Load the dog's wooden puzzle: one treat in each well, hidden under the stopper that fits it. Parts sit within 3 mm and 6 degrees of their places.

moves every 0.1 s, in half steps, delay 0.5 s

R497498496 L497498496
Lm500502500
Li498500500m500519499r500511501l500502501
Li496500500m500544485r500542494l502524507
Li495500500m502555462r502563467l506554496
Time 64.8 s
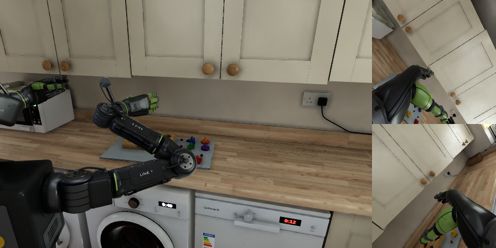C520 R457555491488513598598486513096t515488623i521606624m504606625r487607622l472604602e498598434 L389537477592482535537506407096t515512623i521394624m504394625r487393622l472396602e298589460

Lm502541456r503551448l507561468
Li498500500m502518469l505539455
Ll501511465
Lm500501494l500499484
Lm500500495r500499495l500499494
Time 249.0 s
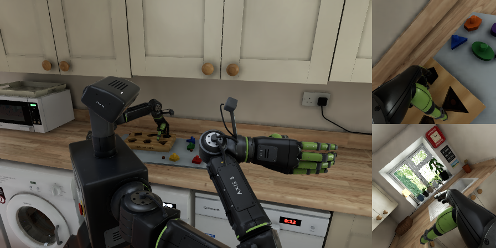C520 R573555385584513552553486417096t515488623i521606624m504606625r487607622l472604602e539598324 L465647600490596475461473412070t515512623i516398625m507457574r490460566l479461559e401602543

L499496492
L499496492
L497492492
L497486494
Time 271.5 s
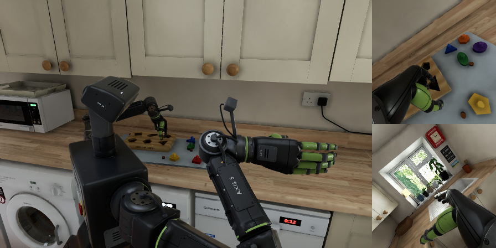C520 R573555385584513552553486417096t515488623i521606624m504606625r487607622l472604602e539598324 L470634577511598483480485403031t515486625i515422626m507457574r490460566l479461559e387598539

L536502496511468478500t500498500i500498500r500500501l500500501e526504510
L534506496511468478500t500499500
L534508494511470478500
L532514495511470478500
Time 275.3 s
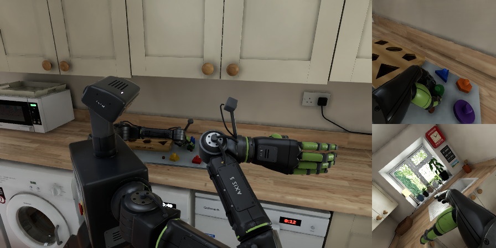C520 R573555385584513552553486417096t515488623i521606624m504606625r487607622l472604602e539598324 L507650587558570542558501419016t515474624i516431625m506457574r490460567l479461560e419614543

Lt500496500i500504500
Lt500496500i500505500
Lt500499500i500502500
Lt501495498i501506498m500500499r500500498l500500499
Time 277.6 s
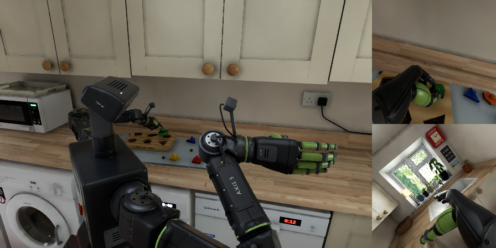C520 R573555385584513552553486417096t515488623i521606624m504606625r487607622l472604602e539598324 L461634604570570514520500402004t515466624i516439625m507455563r491459557l478459551e372593529

hold
hold
hold
hold
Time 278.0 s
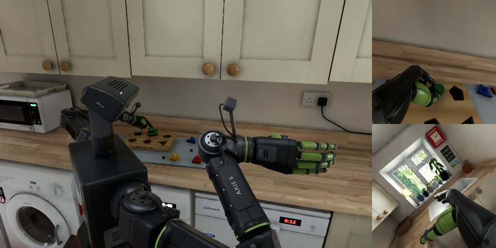C520 R573555385584513552553486417096t515488623i521606624m504606625r487607622l472604602e539598324 L445636611571570505507500400004t515466624i516439625m507455563r490457556l478459551e366590525

hold
hold
hold
L502496498
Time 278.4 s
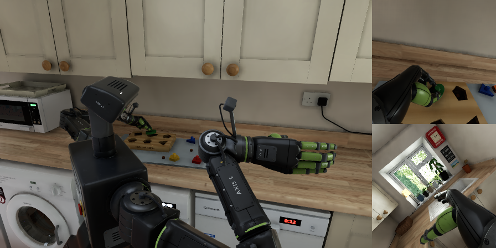C520 R573555385584513552553486417096t515488623i521606624m504606625r487607622l472604602e539598324 L443636611571570504505501400004t515466624i516439625m507454563r490457556l478459551e366591525

hold
hold
L502498498
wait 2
L505506505496504501500
L508514513494506499500
L508516513496504499500
L505514505498502500500
L502510500
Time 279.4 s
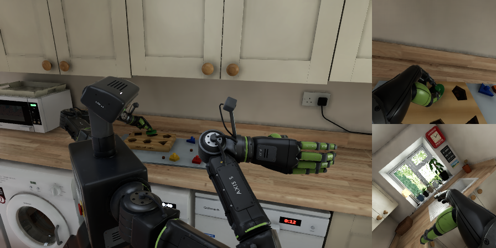C520 R573555385584513552553486417096t515488623i521606624m504606625r487607622l472604602e539598324 L444636611571570504505501400004t515466624i516439625m507454563r490457556l478459551e366591525

L500510498
L500510498
L502510498
L502512498
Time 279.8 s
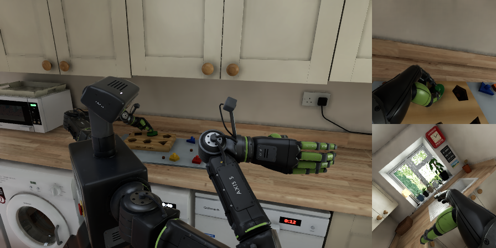C520 R573555385584513552553486417096t515488623i521606624m504606625r487607622l472604602e539598324 L445639614572570500502497400004t515466624i516439625m507455563r490457556l478459551e369593527

L502514498
L503512495
hold
hold
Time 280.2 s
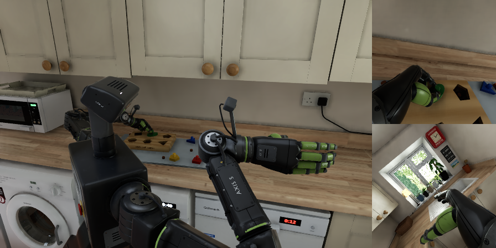C520 R573555385584513552553486417096t515488623i521606624m504606625r487607622l472604602e539598324 L445641614572570500502498400003t516465624i516439625m507455563r490457556l478459551e370593528

L505496495
L505486493
L503478491
L498474488
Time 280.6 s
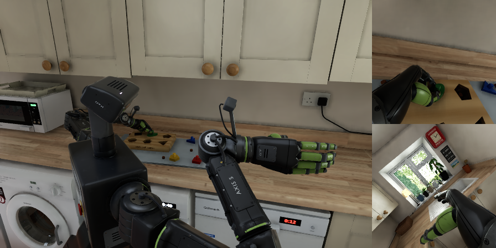C520 R573555385584513552553486417096t515488623i521606624m504606625r487607622l472604602e539598324 L444643614572569500502498400002t517464623i516438625m507455563r490457556l478459551e370594528

L493474485t502490498
L489478484
L492486487
hold
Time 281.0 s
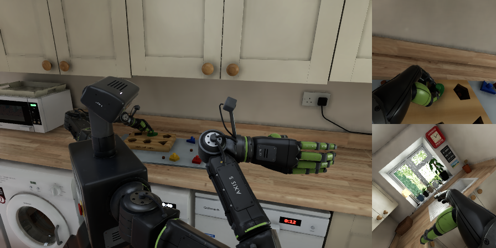C520 R573555385585513552553486417096t515488623i521606624m504606625r487607622l472604602e539598324 L445641614571570499502497400002t515464623i516438625m507455563r490457556l478459551e370593528

hold
L502498500
hold
hold
